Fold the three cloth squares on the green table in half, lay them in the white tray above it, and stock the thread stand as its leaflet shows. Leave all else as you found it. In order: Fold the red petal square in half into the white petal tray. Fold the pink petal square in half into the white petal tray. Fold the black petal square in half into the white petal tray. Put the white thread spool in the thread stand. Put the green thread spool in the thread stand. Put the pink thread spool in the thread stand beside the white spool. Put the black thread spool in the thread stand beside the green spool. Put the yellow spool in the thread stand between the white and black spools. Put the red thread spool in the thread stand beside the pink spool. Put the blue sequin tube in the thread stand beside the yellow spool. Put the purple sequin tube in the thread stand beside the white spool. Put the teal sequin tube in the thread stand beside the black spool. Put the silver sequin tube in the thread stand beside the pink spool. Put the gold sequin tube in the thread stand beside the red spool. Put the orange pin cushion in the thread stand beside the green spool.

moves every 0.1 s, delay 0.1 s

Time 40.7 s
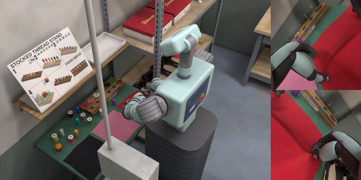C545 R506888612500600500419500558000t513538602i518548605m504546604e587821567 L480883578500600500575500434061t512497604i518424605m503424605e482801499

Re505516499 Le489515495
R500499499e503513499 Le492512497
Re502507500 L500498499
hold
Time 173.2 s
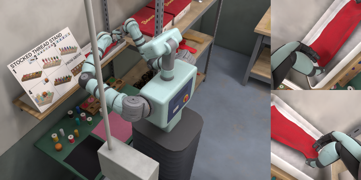C545 R456776634478598499422483561032t512517605i518562605m503561606e521796601 L431777593503600498579496438022t512478605i518444605m503444605e430750509

hold
R501498498
hold
R501499498
R501500498 L501500498
R501501498 L501503498
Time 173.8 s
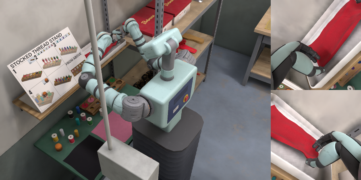C545 R456776635478598499422483561032t512517605i518562605m503561606e522797601 L431777593503600498579496438022t512478605i518444605m503444605e430750509

R501503498 L501504498
R501504498 L501505498
R501504498 L501505498
R501504498 L500505499
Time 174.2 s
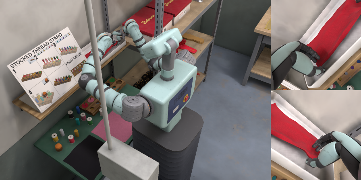C545 R456778634478598499422483561032t512517605i518562605m503561606e523798601 L432779593503600498579496438022t512478605i518444605m503444605e430751509

R501503498 L500504499
R501502498 L501503498
R501501499
hold
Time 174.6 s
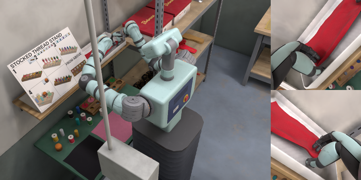C545 R456780634478598499422483560032t512517605i518562605m503561606e524799600 L432782593503600498579496438022t512478605i518444605m503444605e429752509

Rt500503500i500498500m500497500 L500499498
R501498498t501504499m500498499
R502498497t501511498i500494499m500496499 Lt500497500
Rt500504500i500496500m500496500 L501499498t500498500i500502500m500502500
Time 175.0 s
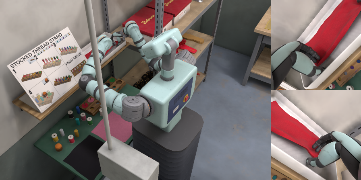C545 R456780634478598499422483561027t513520604i518560605m503559605e524799600 L432782593503600498579496438022t512478605i518444605m503444605e429753509

R501499498i500496500m500496500 Lt500496500i500503500m500503500
R502499498t500501501m500496500 L502499498t500496499i500502500m500501500
Rt500502500i500496500m500495500 Lt501489497i500506498m500503499
Rt500504500m500495500 Lt500495500i500505500m500504500
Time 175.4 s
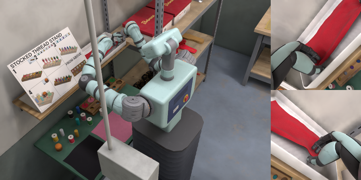C545 R457781634478598499422483561018t513524604i518555605m503554605e524800600 L432782593503600498579497438015t513474604i518446605m503446605e429753509

R501498498t500504500i500496500m500495500 L501499498
Ri500496500m500495500 Lt500500501i500502501m500504501
R501498498t500504500i500496500m500495500 Lt500497500i500504500m500504500
Rt500504500i500496500m500495500 Lt500496500i500505500m500505500
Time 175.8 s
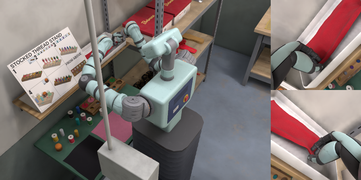C545 R457781634478598499422483561009t513528604i518551605m503548605e524800600 L432782593503600498579497438006t513470604i518451605m503450605e429753509

Rt499504500i500496500m500495500 Lt500496500i500505500m500505500
Rt499504500i500496500m500495500 Lt500495500i500505500m500505500
Rt500504500i500496500m500495500 Lt500494500i500506499m500505500
Rt500505500i500495500m500495500 Lt500493499i500507498m500505500
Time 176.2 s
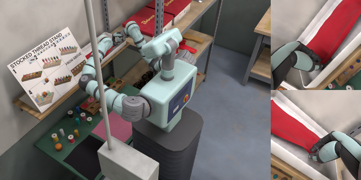C545 R457781634478598499422483561000t512532605i518546605m503542606e524800600 L432782593503600498579497438000t513467605i518455606m503456605e429753509

Rt500505500i500495500 Lm500505500
Rt500507499i500494499 Lt500489496i499508497m500503498
Rt500508499i500494498 Lt501480492i498514494m501505496
Rt500511497i499493498m501495498 Lt503471487i497519491m501508494
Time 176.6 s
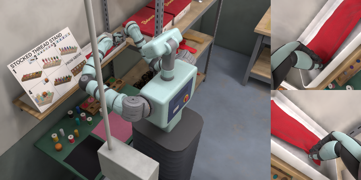C545 R457781634478598499422483561000t513533606i518543606m503540606e524800600 L432781593503600498579496438000t513466606i519456606m503459606e429753509

Rt501520492i498488495m501492496
Rt503530487i497481491m501490494 Lm500508496
Ri497482491
Lt503473487
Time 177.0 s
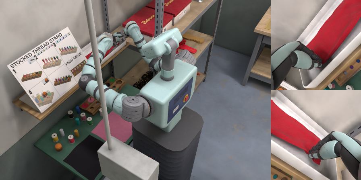C545 R457781634478598499422483561000t513534606i518542605m503538606e524800600 L432782593503600498579496438000t513464605i519457606m504459605e429753509

Li497519491
Rt502529487
hold
R500497498 L500498498
R500496498 L499496499501500501500
R499493499501501501500 L498492499502500502500
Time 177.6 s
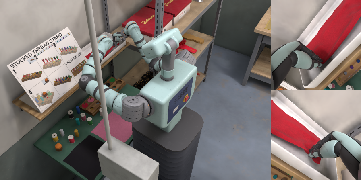C545 R457780634478598499422483561000t514535606i519543606m504539606e524800600 L432781593503600498579496438000t512463605i518457606m503460605e429753509

R499490499502501502500 L498489499502500503500
R499489499502500503500 L498488500502500504500
R498488500502500503500 L497487501503500504500
R496486501502501503500 L495486502504500505500
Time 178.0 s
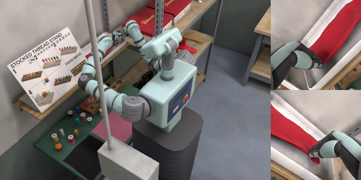C545 R456777634475597502423479561000t514535606i519543606m504539606e523799601 L431778594499600500579501438000t512464605i518457606m503460605e429751508

R493485502502501504500 L493485503504500506500
R492484502503501504500 L491484503505500506500
R492484503503501504500 L490483503505500506500
R492483503503500504500 L491482503505500506500
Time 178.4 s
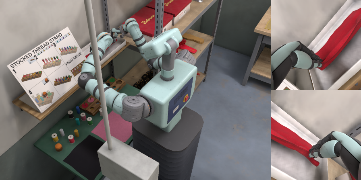C545 R453771636470595505425473561000t514535606i519543606m504539606e522796602 L427772596491599507578512439000t512464605i518457606m503460605e429749508

R492483503503500504500 L492482503505500507500
R492484503503501504500 L491483503505500507500
R491484503503501504500 L491484504505500506500
R490484504503501504500 L490484505505500506500
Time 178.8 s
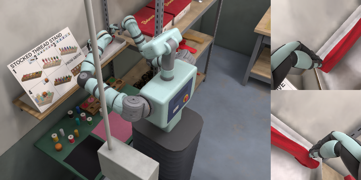C545 R449765638465593510427467560000t514535606i519543606m504539606e520792604 L423765598481597514576523440000t512464605i518457606m503460605e429746508

R490485504503501505500 L490485505505500507500
R490486505503500505500 L489485505505500507500
R489485506503500504500 L489485505505500506500
R489485506503501504500 L489486506505500506500
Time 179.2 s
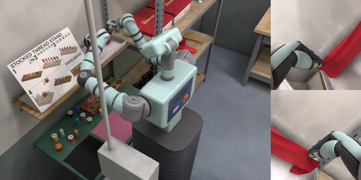C545 R444759641460590514430460559000t514535606i519543606m504540606e519788606 L418758602472594521574535442000t512464605i518458606m503460605e429745508

R488485505503501505500 L489487506505500506500
R488486505504501505500 L489486506505500506500
R489486505504501504500 L488486505505500506500
R490487505503501504500 L489487505504500506500
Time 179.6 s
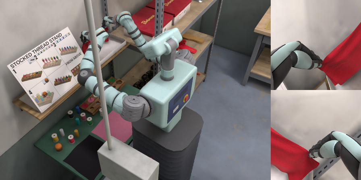C545 R438752645454587520434452558000t514535606i519543606m504540606e517782607 L411752606464589528570546445000t512464605i518458606m503460605e430743509

R490487505503500504500 L490488505504500506500
R493489504502500503500 L493490503504500504500
R496493502501500502500 L496493501502500502500
L498496500501500501500
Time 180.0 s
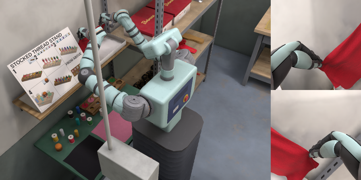C545 R434748648451584522436448556000t514535606i519543606m504540606e516779608 L407748608458585533566553448000t512464605i518458606m503460605e430742509

L500498499501500501500
hold
hold
hold
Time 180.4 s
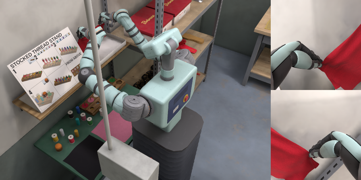C545 R433748648450583523437447556000t514535606i519543606m504540606e516779608 L407747609457584534566555448000t512464605i518458606m503460605e431742509

hold
L501498498
hold
hold
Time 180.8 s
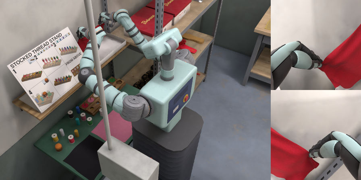C545 R433748648450583523437447556000t514535606i519543606m504540606e516779608 L407747609457584534566555448000t512464605i518458606m503460605e431742509

hold
hold
hold
hold
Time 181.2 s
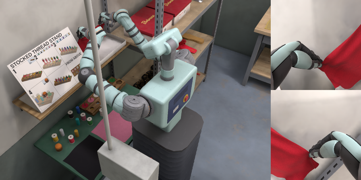C545 R433748648450583523437447556000t514535606i519543606m504540606e516779608 L407747609457584534566555448000t512464605i518458606m503460605e431742509

hold
hold
hold
hold
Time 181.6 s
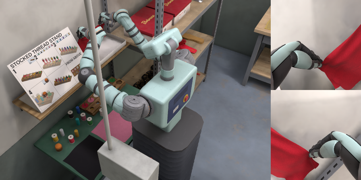C545 R433748648450583523437447556000t514535606i519543606m504540606e516779608 L407747609457584534566555448000t512464605i518458606m503460605e431742509

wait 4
Re492502491
Re486504484
hold
hold
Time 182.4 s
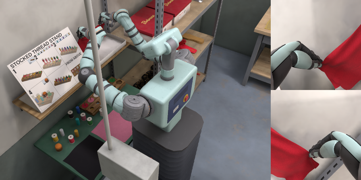C545 R434748648450583522437447556000t514535606i519543606m504540606e512780605 L407747609457584534566555448000t512464605i518458606m503460605e431742509

R501498498501501500500e497500497
R501498499
hold
hold
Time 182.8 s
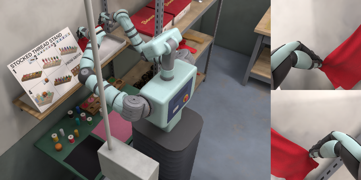C545 R433748648450583523437446556000t514535606i519543606m504540606e511780603 L407747609457584534566555448000t512464605i518458606m503460605e431742509

hold
R502497497 L502497497
R504495496 L504495496
R507492495 L507492494
R509490493 L509490493
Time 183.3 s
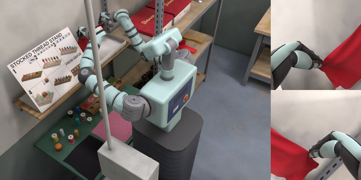C545 R434747648450583523437446556000t514535606i519543606m504540606e511780603 L407747608457584534566555448000t512464605i518458606m503460605e430741509

R512491491 L512491491
R515492489 L516493489e498495497
R518495487 L518495487
R521497486 L520497485
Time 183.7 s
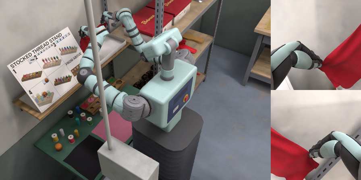C545 R439744644450583524437446556000t514535606i519543606m504540606e511781603 L412744605457584534566555448000t512464605i518458606m503460605e429740507

R521497486 L521497485
R521498485 L521498486
R521498485 L521498486
R521498486e506506500 L521498485
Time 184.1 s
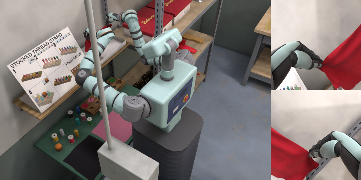C545 R448743638450583524437446556000t514535606i519543606m504540606e511786600 L421743599457584534566555448000t512464605i518458606m503460605e428741505

R520499487e510505506 L520499486
R518499487e507505503 L518500488
R515502489 L516501490
R512503491 L513501491
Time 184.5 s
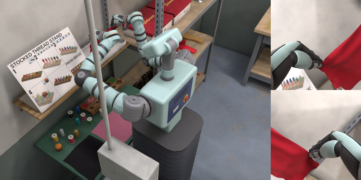C545 R456744633450583524437446556000t514535606i519543606m504540606e514789600 L429743593457584534566555448000t512464605i518458606m503460605e427741504

R510504492e505507499 L510502492
R509504493e507506502 L508502493
R507503495e505505502 L507501494
R505502496e503503500 L506500496
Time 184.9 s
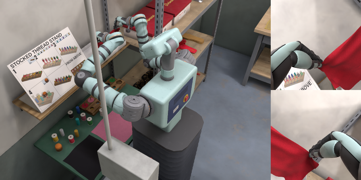C545 R460746630450583524437446556000t514535606i519543606m504540606e516792600 L434744590457584534566555448000t512464605i518458606m503460605e427742504

hold
hold
hold
hold
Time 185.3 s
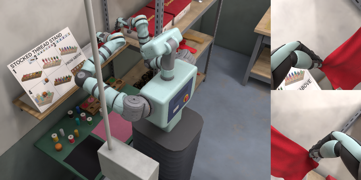C545 R462747629450583524437446556000t514535606i519543606m504540606e516793600 L435745590457584534566555448000t512464605i518458606m503460605e427742504

hold
hold
hold
hold
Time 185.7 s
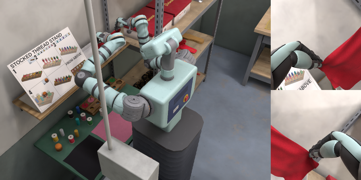C545 R461747629450583523437446556000t514535606i519543606m504540606e516793600 L435745590457584534566555448000t512464605i518458606m503460605e427742504

hold
hold
hold
hold
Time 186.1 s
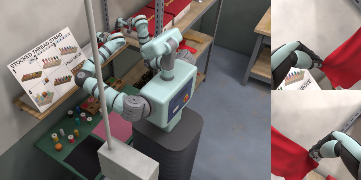C545 R462747629450583523437446556000t514535606i519543606m504540606e516793600 L435745590457584534566555448000t512464605i518458606m503460605e427742504

hold
L501499498
R501500499 L500500499
R499502500 L499502499
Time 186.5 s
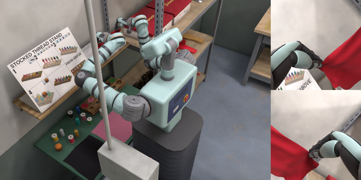C545 R461747629450583523437446556000t514535606i519543606m504540606e516793600 L435745590457584534566555448000t512464605i518458606m503460605e427742504

R497505501 L497506500
R496508502 L495508502
R494509503 L493509503
R492510504499500500500 L492510504500500499500
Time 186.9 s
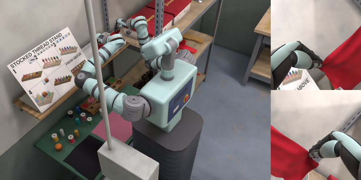C545 R460749630450583523437446556000t514535606i519543606m504540606e518795600 L433748591457584534566554448000t512464605i518458606m503460605e426744504

R491511505 L491510505
R490510505 L490510505
R490510505500499499500 L490510505499500500500
R490510505 L490510505
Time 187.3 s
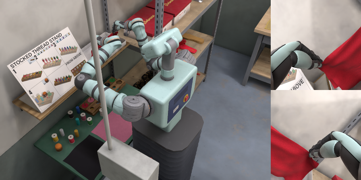C545 R456755633450584523437447557000t514535606i519543606m504540606e521797600 L429753593458584533566554448000t512464605i518458606m503460605e426746504

R490510505 L491510505
R490510505 L490510505500500499500
R491510505500500500500 L490511505
R491510505499500499500 L490510505
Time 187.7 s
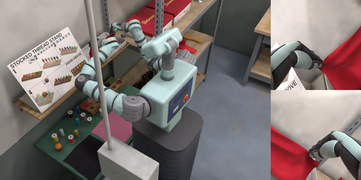C545 R451761636451584522436448557000t514535606i519543606m504540606e523798600 L424759597459585532567552447000t512464605i518458606m503460605e426749504

R490509505 L490510505
R490509505 L491510505500500499500
R491509505500500500500 L491509505
R491508505500500499500 L491509505
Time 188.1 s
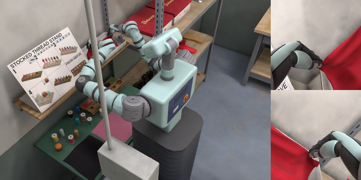C545 R447765639452585521435449557000t514535606i519543606m504540606e523799600 L420763600459586532567552447000t512464605i518458606m503460605e426751504

R491507504 L491509505500500499500
R492507504 L491508504499500499500
R492507505499500500500 L491508504
R491507505499500499500 L492508504
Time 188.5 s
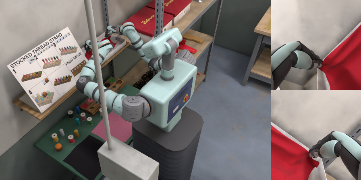C545 R442770642453586521435450557000t514535606i519543606m504540606e523798601 L415769603460587530568550447000t512464605i518458606m503460605e427753506

R491507504 L492508504500500499500e502499504
R491507504 L491509504
R492506504500500500500 L491508504
R492506504499500499500 L492507504500500499500
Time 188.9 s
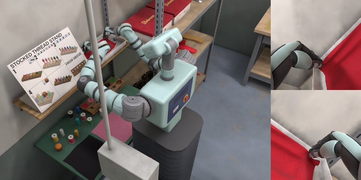C545 R438773645454586520434451558000t514535606i519543606m504540606e523798601 L412773605461587530569549446000t512464605i518458606m503460605e428753506

R493506504 L493506504499500499500
R493505503 L493505503
R494504503500499499500 L494504503
R495504502 L495504502500500499500
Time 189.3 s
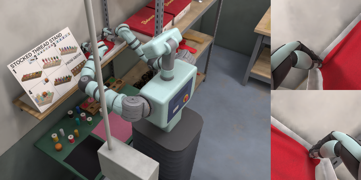C545 R435777647454587519434453558000t514535606i519543606m504540606e522796602 L408776608462588529569548446000t512464605i518458606m503460605e429754508

R496502501 L496503501
R497500500 L498501500
R499499499 L499500499
hold
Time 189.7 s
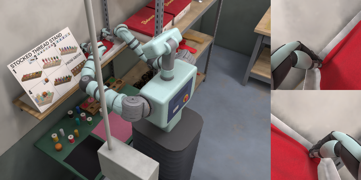C545 R433779648455588518433454558000t514535606i519543606m504540606e521795602 L406778609463588529570547446000t512464605i518458606m503460605e430755509

hold
hold
R502499498 L502498498
Rt502528487 L502499497
Rt501520492i498488495m500496496 Lt503482492i498511495m501501498
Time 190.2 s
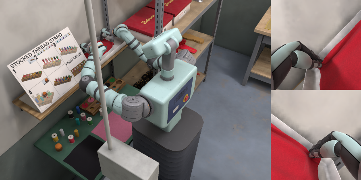C545 R433779648455587518433453558000t514535606i519543606m504540606e521796602 L406778609463588529570547446000t512464605i518458606m503460605e430755509

R501498498t500502497i499504500m499508499 L501499498t501499498i499497499m500492500
Rt499490499i499511500m500511499 Lt501511500i500488501m500487501
Rt500484501i499514501 Lt501514500i502489499m500487501
Rt500486501i500509500m500510501 Lt501514500i501490499m500490501
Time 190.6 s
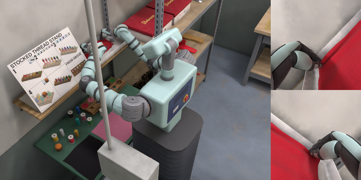C545 R433779648455587518433453558000t513538603i519546606m503545605e522796602 L406779609463588529570547446000t512465604i517453606m503453605e429755509

Ri499504499m500506500 Lt500506500i500496499m500496500
Li500499500
Lm500501500
Lt500499500
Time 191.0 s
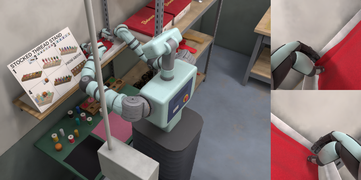C545 R433779648455587518433453558017t513524604i517555605m504555605e522796602 L406779609463588529570547446019t512477605i518445605m503445605e430755509

hold
R501497498 L501496498
R501494498 L502494498
R502490497 L502491498499500499500
R503488496 L503488497
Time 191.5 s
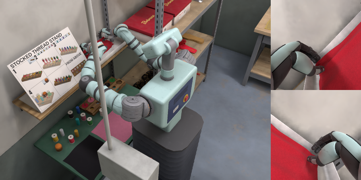C545 R433778648455587518433453558018t513524604i517555605m504555605e521795602 L407777609463588529570547446018t513476605i518445605m503445605e429755509

R504486495499500500500 L504485496
R505485494499500499500t500497500i500503500m500503500 L506485495499500499500t500503500i500497500m500497500
R509485491499500498500t500491500i500508500m500509500 L510485493498500497500t500509500i500492500m500491500
R512485487498500497500t500489500i500510500m500510500 L514485490497500496500t500511500i500490500m500489500
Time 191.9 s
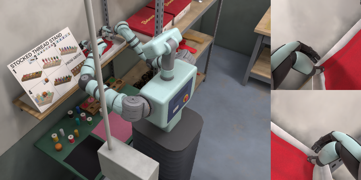C545 R435772646456588517432455558020t513523604i517556605m504556605e520794602 L409772607465590527571544445021t512477605i518444605m503444605e429752508

R515485484497499496500m500508500 L518485487496500495500e498490496
R518485483497499495500 L520485486496500494500e498488496
R519485482497499495500 L521485485496500494500
R518486482497499495500 L521486486495500494500
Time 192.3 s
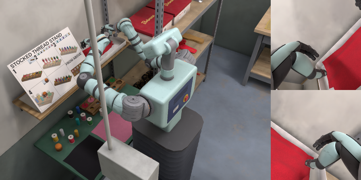C545 R442766640461591513429461559039t512514604i517565605m503566605e518793601 L416766602472593522574536442040t512487605i518435605m503434605e428748507

R517486483497500496500 L519486487495500494500
R515487485497500496500e495494500 L517488488496500495500
R511490489498499496500e499493505 L513490491497500496500
R508493493e501495505 L508493494498500497500
